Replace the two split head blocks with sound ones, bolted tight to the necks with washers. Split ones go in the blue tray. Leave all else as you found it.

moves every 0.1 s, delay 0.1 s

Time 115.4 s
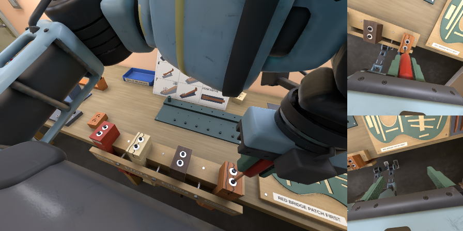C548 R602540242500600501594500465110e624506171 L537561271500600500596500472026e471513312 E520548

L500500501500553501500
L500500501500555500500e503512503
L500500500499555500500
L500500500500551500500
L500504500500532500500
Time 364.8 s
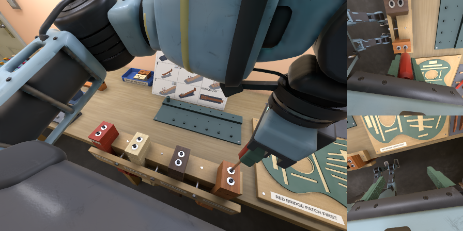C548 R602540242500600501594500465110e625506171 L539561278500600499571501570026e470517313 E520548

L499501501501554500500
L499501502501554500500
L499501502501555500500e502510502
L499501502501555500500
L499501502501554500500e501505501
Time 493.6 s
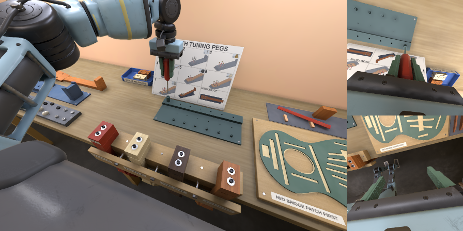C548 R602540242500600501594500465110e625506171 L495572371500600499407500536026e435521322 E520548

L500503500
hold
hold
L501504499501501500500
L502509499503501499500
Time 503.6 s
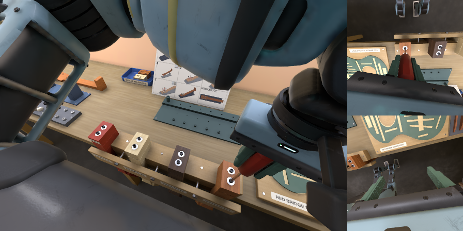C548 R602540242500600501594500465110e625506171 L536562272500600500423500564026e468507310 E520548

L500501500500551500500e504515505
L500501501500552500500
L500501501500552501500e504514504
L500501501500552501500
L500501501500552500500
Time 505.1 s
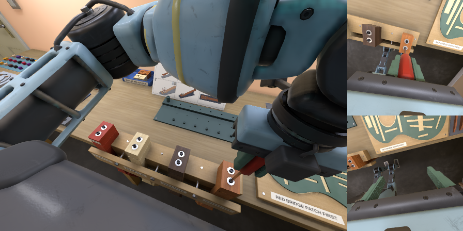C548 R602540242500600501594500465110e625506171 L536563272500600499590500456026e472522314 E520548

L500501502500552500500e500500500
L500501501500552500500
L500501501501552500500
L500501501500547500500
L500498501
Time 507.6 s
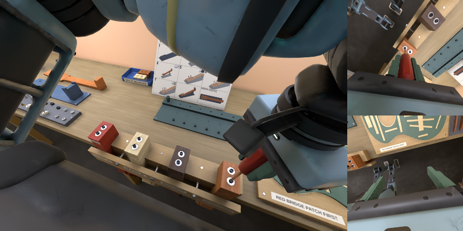C548 R602540242500600501594500465110e625506171 L536561272500600500483500599026e467499305 E520548

L500499499501446500500
L500499500501446500500
L500500500500447499500e497482485
L500500500500448499500e498488490
L500499500501449500500e500496496
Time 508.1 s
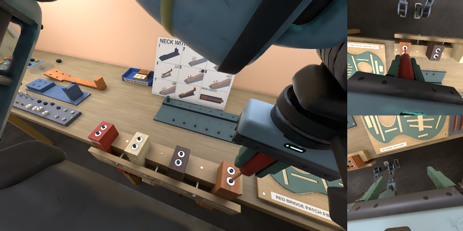C548 R602540242500600501594500465110e625506171 L536561272500600500408500539026e465489298 E520548

L500500500501449500500e500498497
L500500500500450500500e500496496
L499501499500466500500e500498499
L500502500500486500500
L500504500e501507506
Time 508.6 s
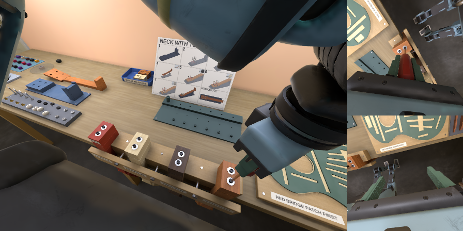C548 R602540242500600501594500465110e625506171 L536561272500600500410500456026e465487296 E520548

L500504500e501509508
Le501507506
L500501500
hold
hold
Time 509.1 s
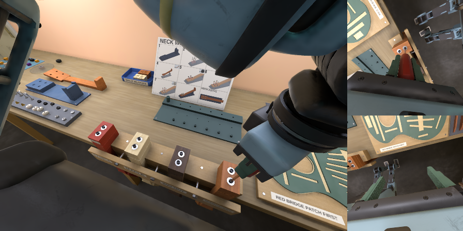C548 R602540242500600501594500465110e625506171 L536562272500600500412500453026e465489298 E520548

L500501500500523500500e503519515
L500501500500546500500
L500501501499554500500
L500501501499554500500
L500501500499555500500e504519511
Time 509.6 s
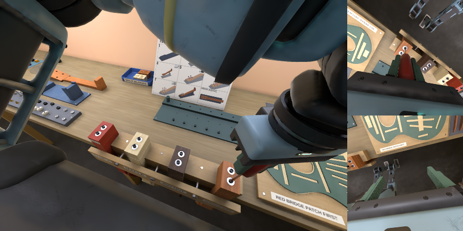C548 R602540242500600501594500465110e625506171 L536562272500600500400500505026e466498305 E520548

L500501500500555501500
L500501500500555501500
L500501501499554500500e504519508
L500501501499554500500e502512505
L500501501500553500500e502508503
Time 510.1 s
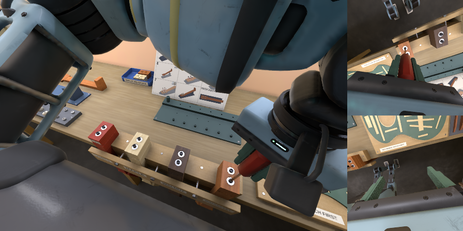C548 R602540242500600501594500465110e625506171 L536563272500600500452500588026e469508310 E520548

L500501500500553500500
L500501500500554500500
L500501501500555500500e504514504
L500501501500554500500
L500501501500554500500
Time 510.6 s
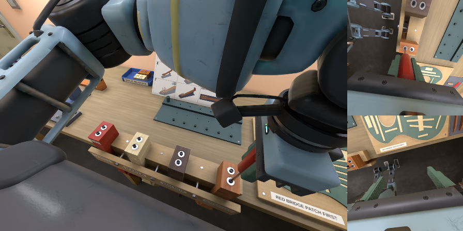C548 R602540242500600501594500465110e625506171 L536563272500600499549500587026e470515313 E520548

L500501501501555500500e505513502
L500501501501555500500
L500501501501555500500
L500501501500554500500e505512501
L500501501500554500500
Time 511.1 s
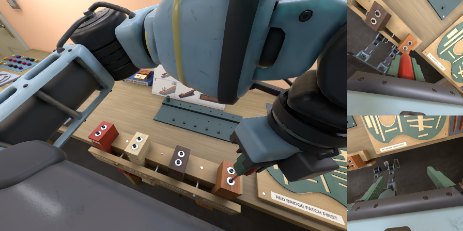C548 R602540242500600501594500465110e625506171 L536563272500600500600500504026e473523314 E520548

L500501501500555500500e502508501
L500501501501555500500e501502500
L500501501501554500500e499497500
L500501501500553500500e498494500
L500501502500553500500
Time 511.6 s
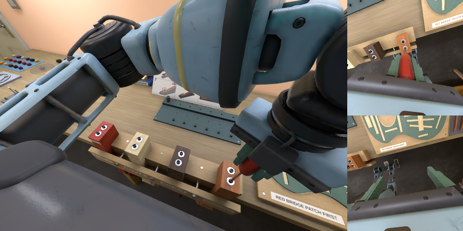C548 R602540242500600501594500465110e625506171 L536563272500600500556500417026e474526315 E520548

L500501501501552500500e501506501
L500499501501532500500e504509500
L500496501501505500500
L500495501501478500500
L500497501501457500500
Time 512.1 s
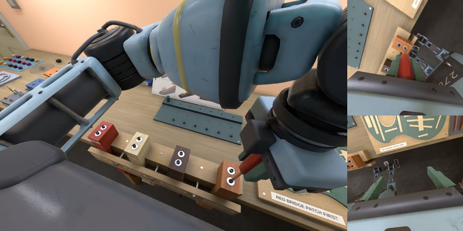C548 R602540242500600501594500465110e625506171 L536562272500600499494499400026e474528314 E520548

L500500500500448500500
L500500499500446499500e497487498
L500499499501446499500
L500499500501446500500
L500500500500446500500e497486497
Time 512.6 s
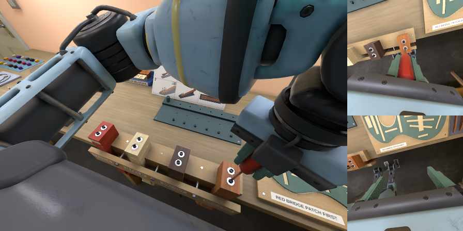C548 R602540242500600501594500465110e625506171 L536562272500600500575500434026e473523314 E520548

L501500500500447500500
L500499500500447499500
L500499500500446499500e495483496
L500500500500446500500
L500500500500446500500
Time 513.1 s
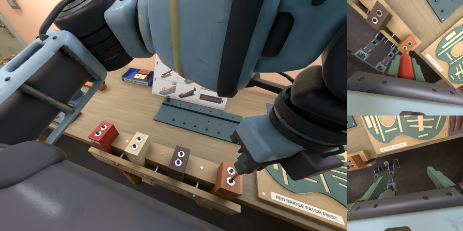C548 R602540242500600501594500465110e625506171 L536562272500600500596500528026e470515313 E520548

L500500499500447500500e496483494
L500499500501447500500
L500499500501447500500
L500500500500446500500e496484493
L500499500500446499500
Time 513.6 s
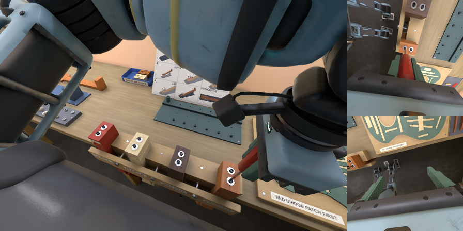C548 R602540242500600501594500465110e625506171 L536562272500600501528500596026e468507310 E520548

L500499500500446500500
L500500500500447500500e496481489
L500500500501447500500
L500499500501447500500
L500499500500446500500e497481486
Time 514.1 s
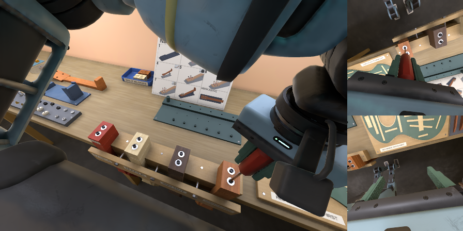C548 R602540242500600501594500465110e625506171 L536561272500600500434500575026e466497304 E520548

L500500500500446499500
L500500499501447499500
L499500499501447500500e499488489
L500499500500449500500e500495495
L500501501500464500500
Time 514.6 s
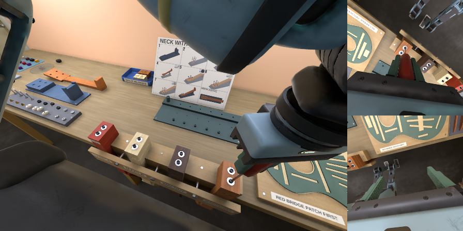C548 R602540242500600501594500465110e625506171 L536561272500600500401500484026e465488297 E520548

L500502500500485500500e501504504
L500503499
L500504500500500500500e501508507
Le501508506
hold
